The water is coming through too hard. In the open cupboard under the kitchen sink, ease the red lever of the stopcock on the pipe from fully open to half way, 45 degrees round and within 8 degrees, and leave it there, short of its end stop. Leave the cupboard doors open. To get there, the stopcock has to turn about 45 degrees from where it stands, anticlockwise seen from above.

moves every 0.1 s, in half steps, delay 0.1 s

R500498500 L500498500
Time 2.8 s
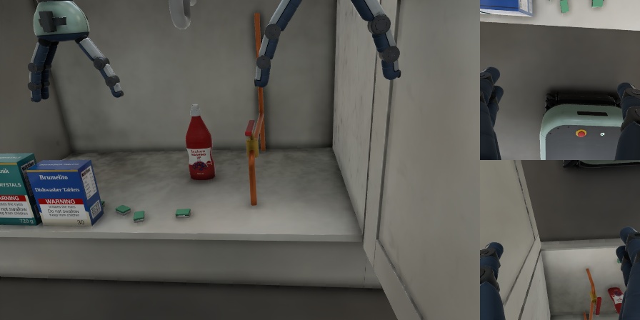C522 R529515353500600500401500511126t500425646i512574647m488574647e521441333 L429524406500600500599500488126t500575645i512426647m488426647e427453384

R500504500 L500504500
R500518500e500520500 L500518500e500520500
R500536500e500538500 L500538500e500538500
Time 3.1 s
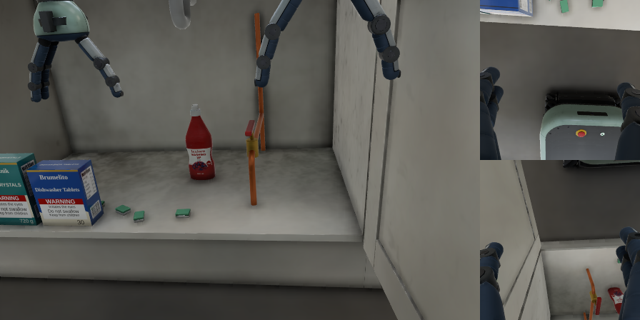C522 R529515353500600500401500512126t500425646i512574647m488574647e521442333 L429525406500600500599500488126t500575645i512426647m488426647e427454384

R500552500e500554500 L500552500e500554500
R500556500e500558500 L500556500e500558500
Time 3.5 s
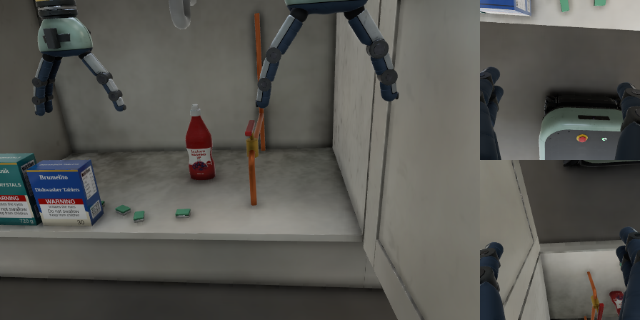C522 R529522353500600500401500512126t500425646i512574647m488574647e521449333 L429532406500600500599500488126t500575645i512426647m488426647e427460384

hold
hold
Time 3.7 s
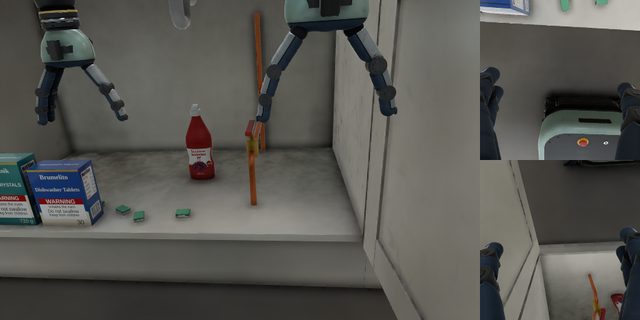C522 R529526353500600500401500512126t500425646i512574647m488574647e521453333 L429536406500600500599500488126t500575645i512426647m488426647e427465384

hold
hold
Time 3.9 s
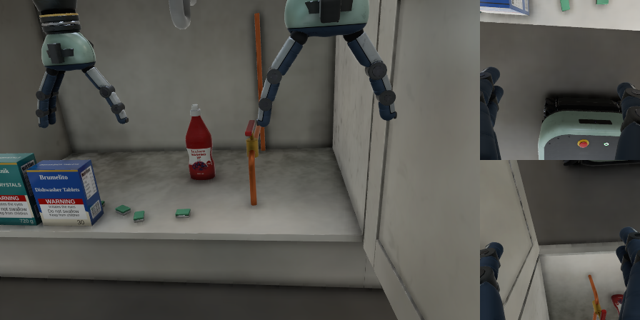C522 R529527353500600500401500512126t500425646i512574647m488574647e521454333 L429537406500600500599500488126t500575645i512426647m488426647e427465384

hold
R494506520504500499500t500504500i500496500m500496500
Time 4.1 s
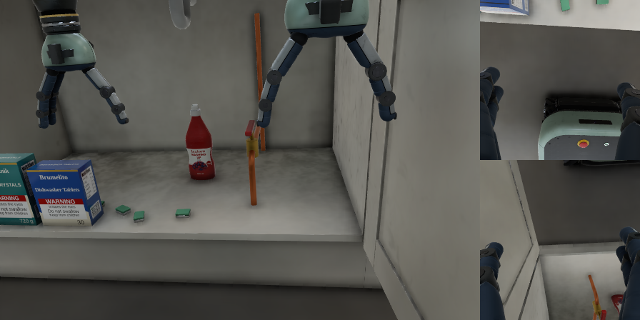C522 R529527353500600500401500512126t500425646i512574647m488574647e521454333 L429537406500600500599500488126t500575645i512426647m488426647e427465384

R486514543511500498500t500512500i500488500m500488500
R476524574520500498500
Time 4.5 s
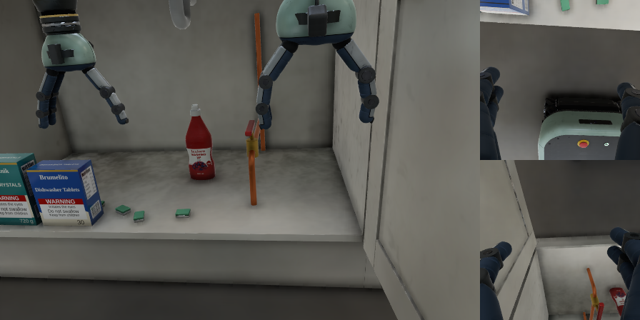C522 R526530361501600506401500512109t500436646i512562647m488562647e520456335 L429537406500600500599500488126t500575645i512426647m488426647e427465384

R463538622531500496500t500506500i500489500m500489500
R461538626533500497500t500506500i500488500m500488500
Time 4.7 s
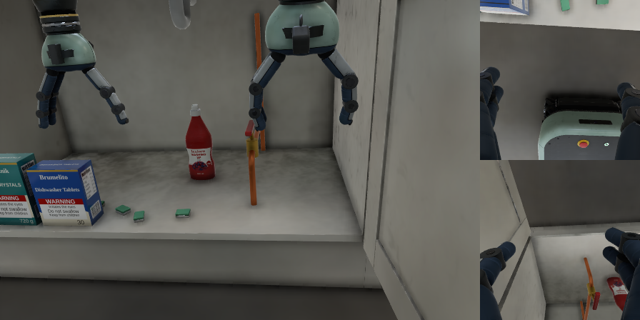C522 R523533371502599515401500512098t500441645i512556646m488556646e518459340 L429537406500600500599500488126t500575645i512426647m488426647e427465384

R460540627534500496500t500506500i500487500m500487500
R458540626535500497500t500508500i500488500m500488500
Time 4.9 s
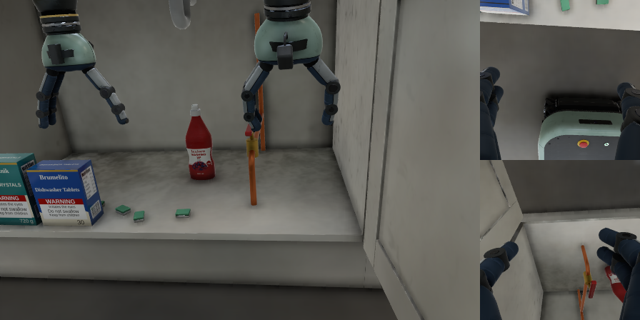C522 R520536381503597523401500512088t500444646i512549647m488549647e515463345 L429537406500600500599500488126t500575645i512426647m488426647e427465384

R460542627535500497500t500508500i500488500m500488500
R458540629535500497500t500509500i500494500m500494500
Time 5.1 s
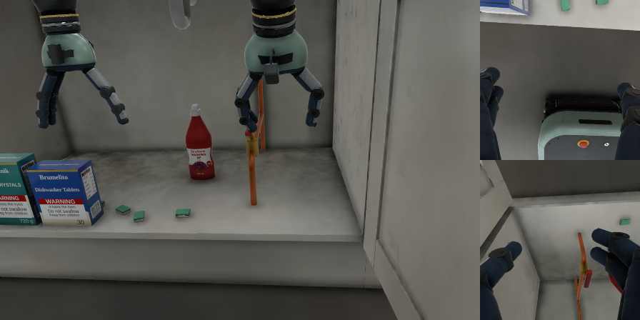C522 R516540394504594535401500512073t500450646i512540647m488540647e510470352 L429537406500600500599500488126t500575645i512426647m488426647e427465384

R460540627534500496500t500509500i500495500m500495500
R458540626533500497500t500509500i500496500m500496500
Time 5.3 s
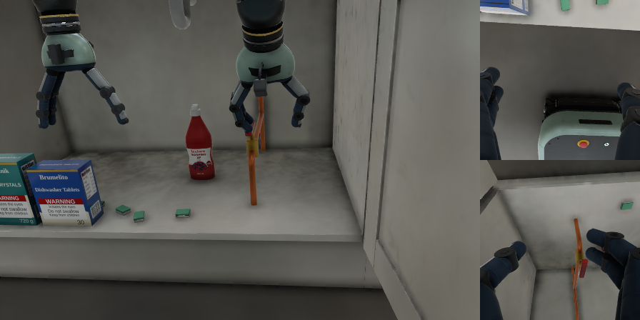C522 R513544405506590543401500512065t500455646i512537647m488537647e507475358 L429537406500600500599500488126t500575645i512426647m488426647e427465384

R461540623533500497500t500510500
R463536613530500497500t500505499i500495499m500495499
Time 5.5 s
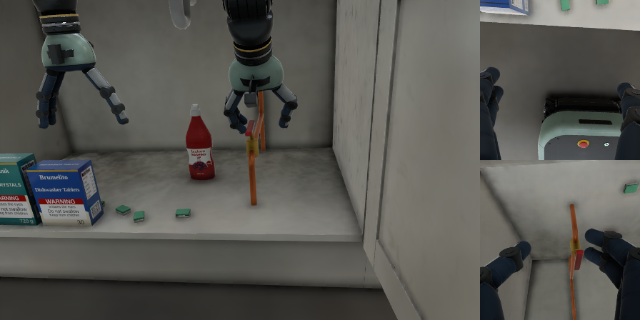C522 R511546413506587549401500512059t500459646i512535647m488535647e506478361 L429537406500600500599500488126t500575645i512426647m488426647e427465384

R469532599527500497500t500504500i500499500m500499500
R474526578523500498500t500506499i500495499m500495499
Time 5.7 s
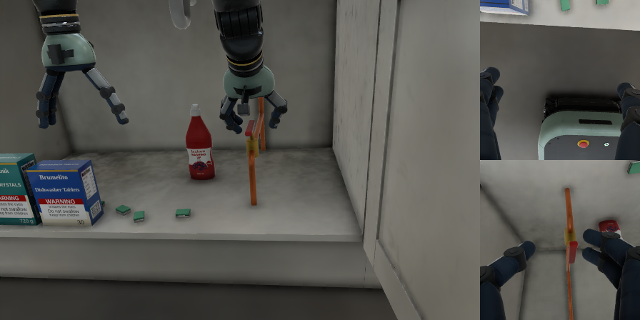C522 R508549423507582556401500512052t500464645i512533646m488533646e503483366 L429537406500600500599500488126t500575645i512426647m488426647e427465384

R481518559517500498500t500513498i500490499m500490499
R487510536t500501500i500501500m500501500
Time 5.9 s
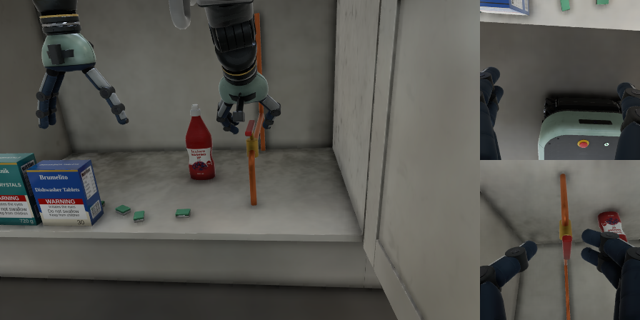C522 R506552430508578562401500512043t500469644i512529646m488529646e500490372 L429537406500600500599500488126t500575645i512426647m488426647e427465384

Ri500504501m500504501
hold
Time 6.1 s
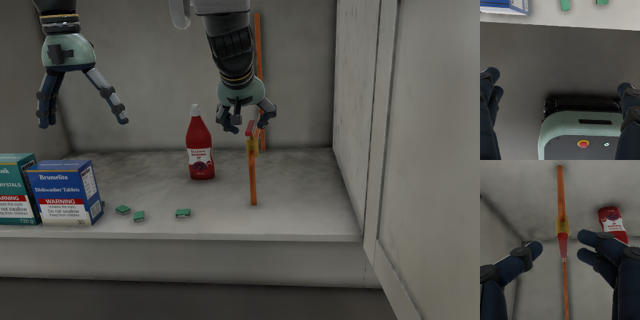C522 R505552432508577563401500512041t500470644i512529646m488529646e500490373 L429537406500600500599500488126t500575645i512426647m488426647e427465384

hold
hold
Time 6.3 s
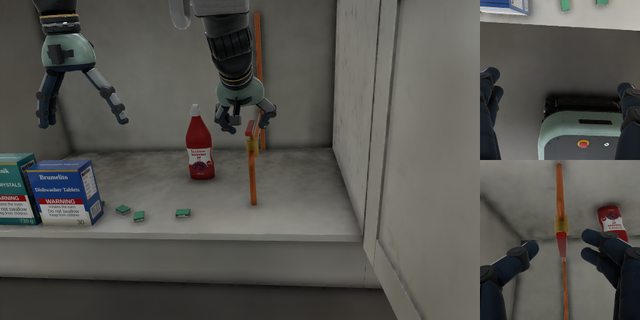C522 R505552433508577564401500512049t500467645i512533647m488533647e499491373 L429537406500600500599500488126t500575645i512426647m488426647e427465384

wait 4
R501496499
hold
hold
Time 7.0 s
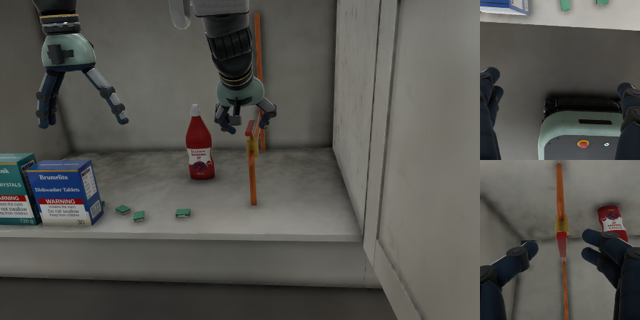C522 R505552432508577564401500512049t500467645i512533647m488533647e499491373 L429537406500600500599500488126t500575645i512426647m488426647e427465384

hold
R502512511501498501500
R506526521
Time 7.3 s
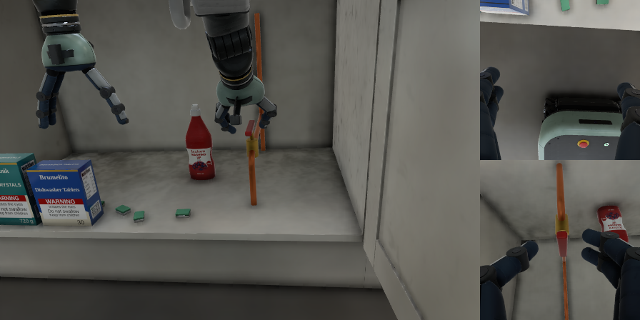C522 R505552432508577564401500512049t500467645i512533647m488533647e499491373 L429537406500600500599500488126t500575645i512426647m488426647e427465384

R509538530
R512540530
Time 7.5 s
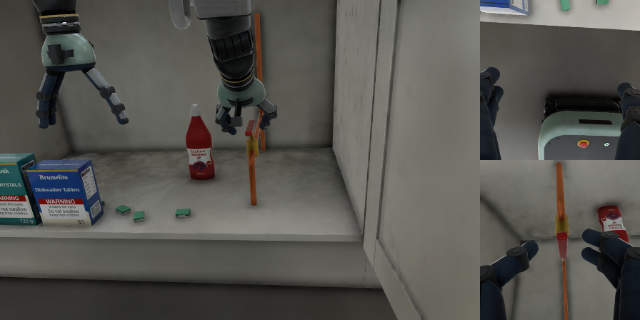C522 R505554434507577564401500512049t500467645i512533647m488533647e500492374 L429537406500600500599500488126t500575645i512426647m488426647e427465384

R517534525
R525524515
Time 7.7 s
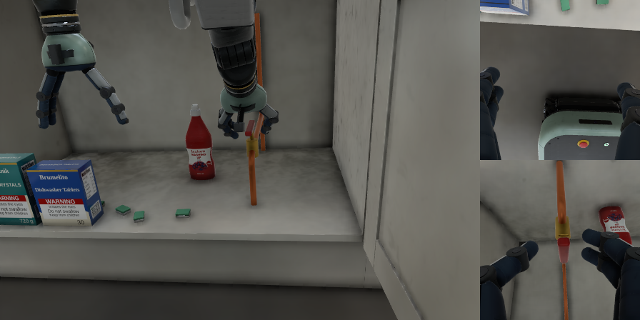C522 R506558437507576564401500511049t500467645i512533647m488533647e502497378 L429537406500600500599500488126t500575645i512426647m488426647e427465384

R530514505
R533506497
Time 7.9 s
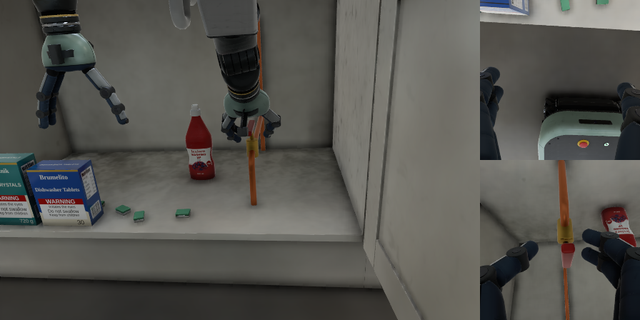C522 R508560438507576564401500511049t500467645i512533647m488533647e504499379 L429537406500600500599500488126t500575645i512426647m488426647e427465384

R533500494
R534500493
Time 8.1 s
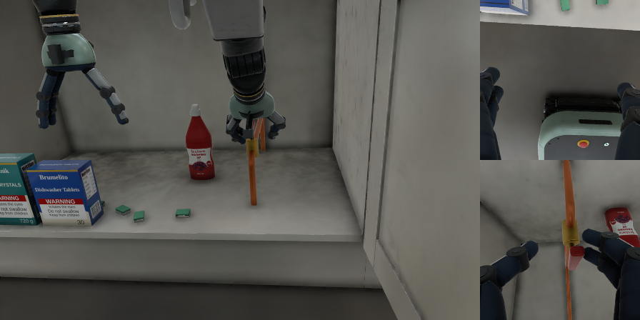C522 R511560438507576564401500511051t500467645i512533647m488537647e505499379 L429537406500600500599500488126t500575645i512426647m488426647e427465384

R537500496m500493499
R540500499m500488499
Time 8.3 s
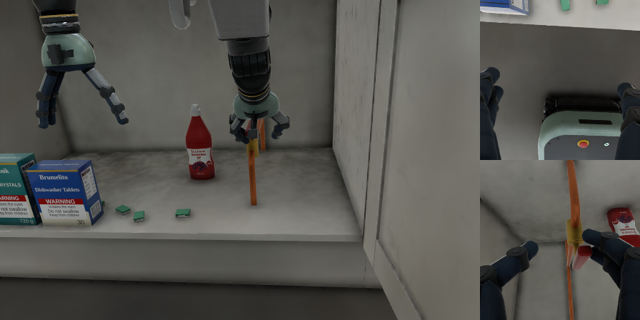C522 R512560438507576564401500511054t500467645i512533647m488543647e506499379 L429537406500600500599500488126t500575645i512426647m488426647e427465384

R540500502m500482499
R538500506m500478498 L500498500
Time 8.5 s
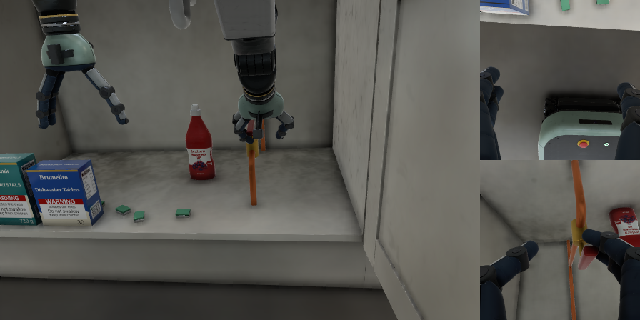C522 R515560438507576564401500511057t500467645i512533647m488548647e509499378 L429537406500600500599500488126t500575645i512426647m488426647e427465384

R535500508m500475498
R529498511m500473497
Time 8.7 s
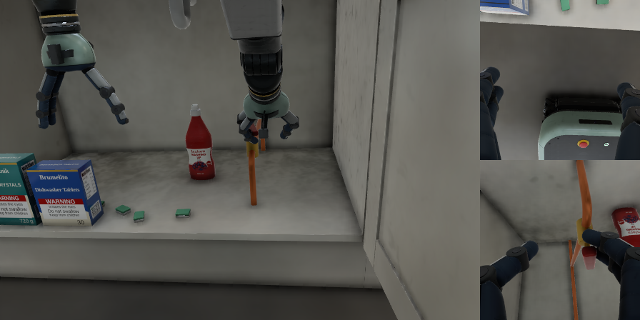C522 R518561438506576564401500510056t500467645i512533647m488546647e512499379 L429537406500600500599500488126t500575645i512426647m488426647e427465384

R522498509m500473497
Rm500474496
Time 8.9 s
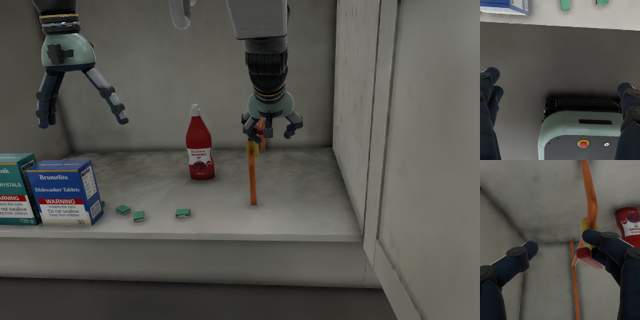C522 R519561438506576564401500510053t500467645i512533647m488540647e513499379 L429537406500600500599500488126t500575645i512426647m488426647e427465384

Rm500475496
R510498502
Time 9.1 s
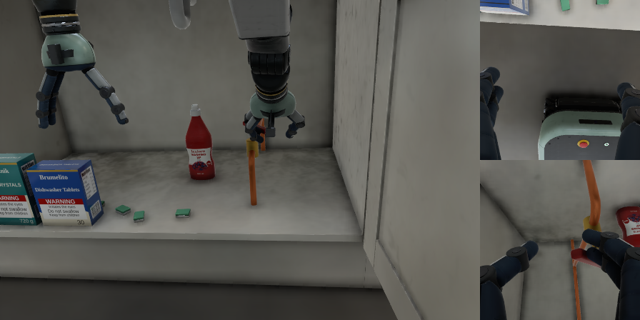C522 R520561439506576564401500510051t500467645i512533647m488536647e513499380 L429537406500600500599500488126t500575645i512426647m488426647e427465384

Rm500477495
hold
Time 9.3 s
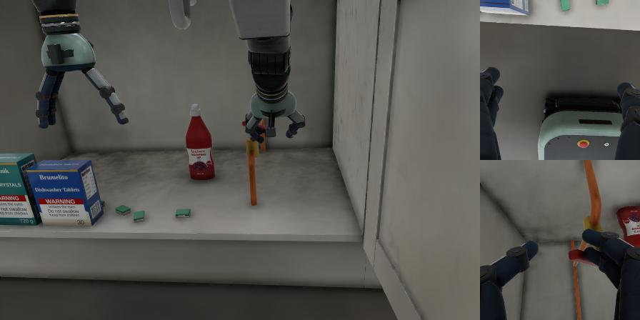C522 R520561439506577564401500510050t500467645i512533647m488534647e513499380 L429537406500600500599500488126t500575645i512426647m488426647e427465384

hold
hold
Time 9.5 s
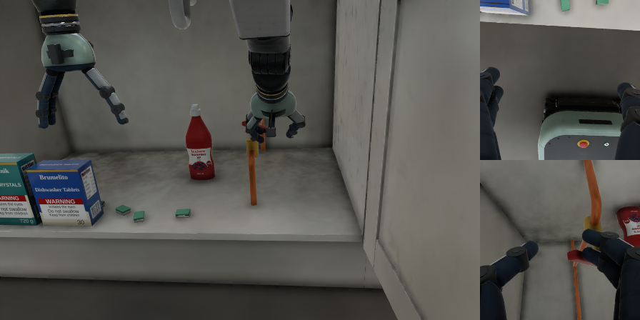C522 R520561439506577564401500510049t500467645i512533647m488533647e513499379 L429537406500600500599500488126t500575645i512426647m488426647e427465384

hold
hold
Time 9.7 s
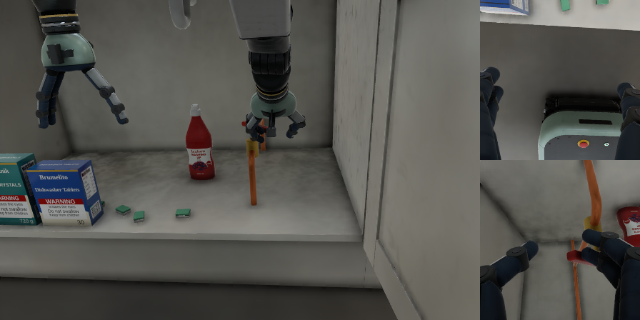C522 R520561439506577564401500510049t500467645i512533647m488532647e513499379 L429537406500600500599500488126t500575645i512426647m488426647e427465384

R499490487496504501500t500488500i500512500m500493498
R490480468491504502500t500477500i500523500m500508501
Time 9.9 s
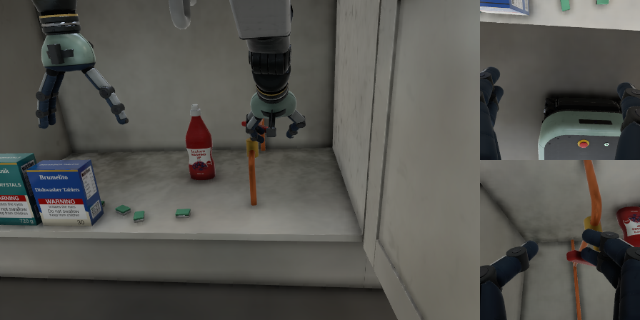C522 R520561438506577564401500510049t500466645i512533647m488531646e513499379 L429537406500600500599500488126t500575645i512426647m488426647e427465384

R477466440486504502500m500514502
R468456415482502501500m500521501
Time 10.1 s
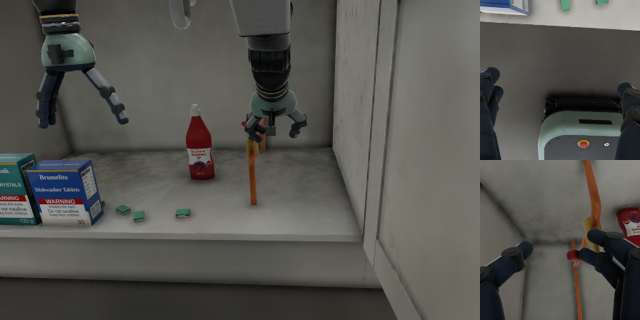C522 R520560437507578563401499511063t500456646i512543647m488530646e513497378 L429537406500600500599500488126t500575645i512426647m488426647e427465384

R466448395480502502500m500518499
R469446387480502502500m500512499
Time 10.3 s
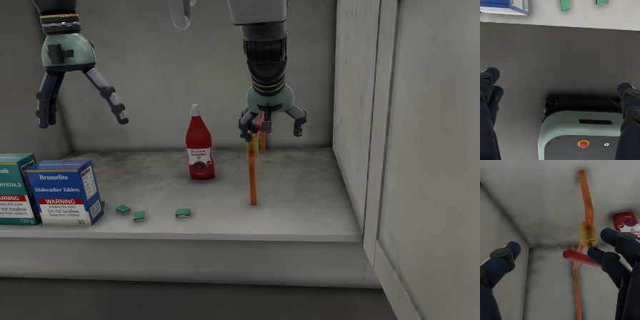C522 R518557431507581559401499512086t500445645i512554647m488543648e511493374 L429537406500600500599500488126t500575645i512426647m488426647e427465384

R476450391483502502500m500507499
R483456402484502501500
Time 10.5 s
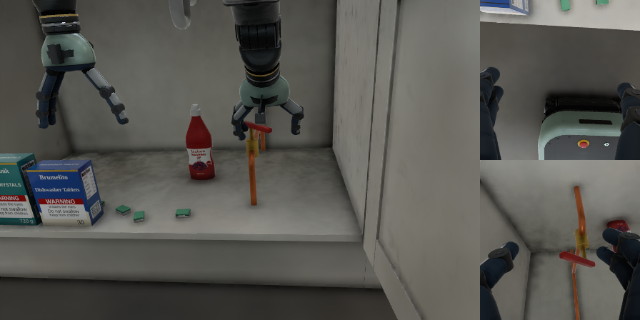C522 R514551419506584553401500513093t500444645i512555647m488553647e508484364 L429537406500600500599500488126t500575645i512426647m488426647e426465384

R488466422487502501500
R491474440490500501500m500501500
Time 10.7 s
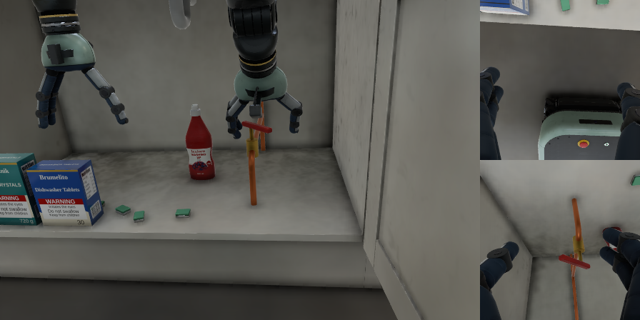C522 R513548411507587550401500513094t500444645i512555647m488555647e507480359 L429537406500600500599500488126t500575645i512426647m488426647e426465384

R496484463
hold
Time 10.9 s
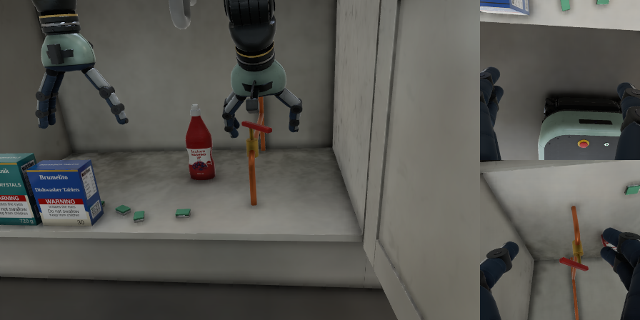C522 R512546407506588548401500514094t500444645i512555647m488555646e506479357 L429537406500600500599500488126t500575645i512426647m488426647e426465384

hold
hold
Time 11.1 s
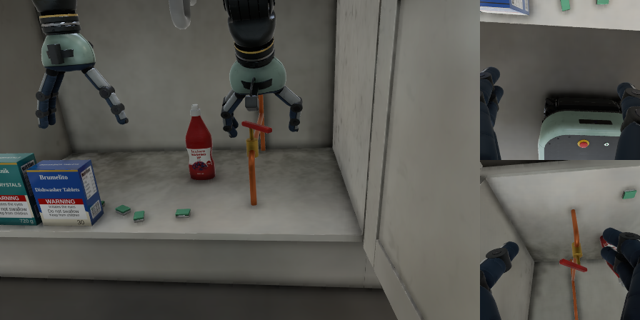C522 R512546405506588547401500513095t500444645i512555647m488555647e506477356 L429537406500600500599500488126t500575645i512426647m488426647e426465384

R500498500
hold
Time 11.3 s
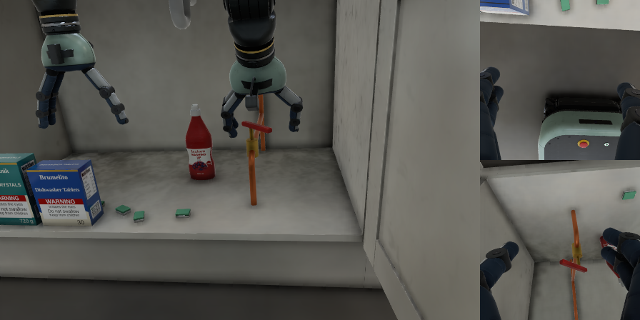C522 R512546405506588547401500513095t500444645i512555647m488555647e506477356 L429537406500600500599500488126t500575645i512426647m488426647e427465384

hold
hold
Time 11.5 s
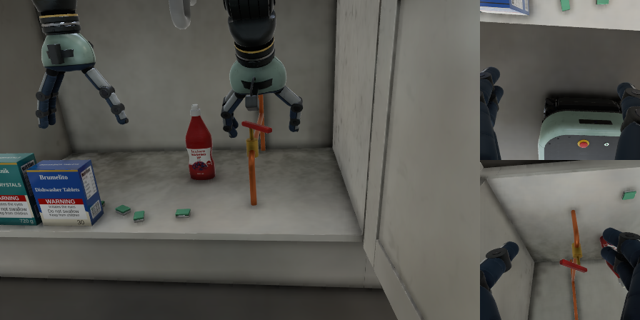C522 R512546405506588547401500513095t500444645i512555647m488555647e506477356 L429537406500600500599500488126t500575645i512426647m488426647e427465384

hold
hold
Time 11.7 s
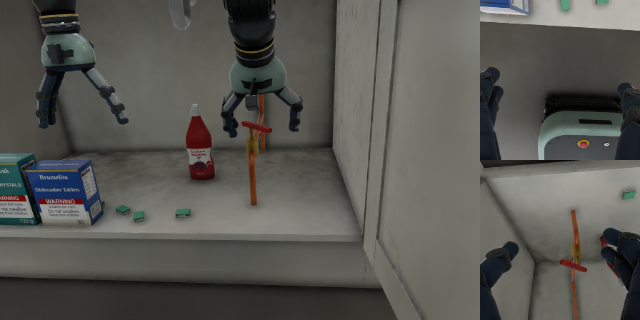C522 R512546405506588547401500513095t500444645i512555647m488555647e506477356 L429537406500600500599500488126t500575645i512426647m488426647e427465384

hold
hold
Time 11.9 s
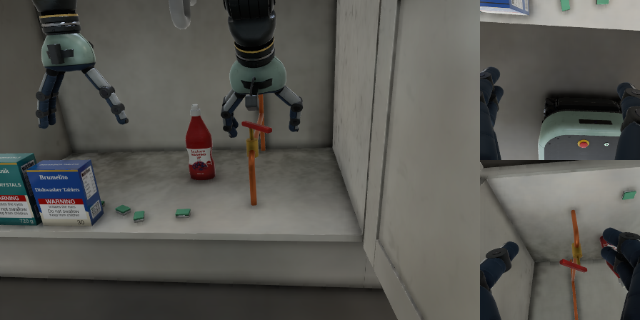C522 R512546405506588547401500513095t500444645i512555647m488555647e506477356 L429537406500600500599500488126t500575645i512426647m488426647e427465384

done
